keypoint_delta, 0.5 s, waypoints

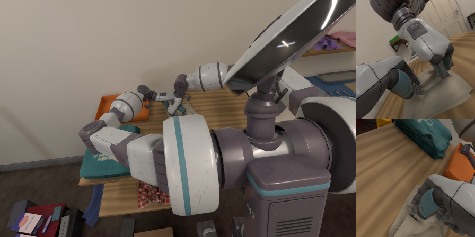R -28 836 841, 40 91 9, -89 41 -19, 0, tips 21 44 153, 29 63 154, 8 63 156. L -67 832 940, 43 90 9, -88 44 -18, 0, tips 22 -49 153, 30 -66 155, 7 -61 153. Base. Camera 1660, -5 71 71, 100 6 0

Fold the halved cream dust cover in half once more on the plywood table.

R497503499501498501501499501t505539482i500476488m499485492 L498503499t504464482i498527487m500509494 B500500500
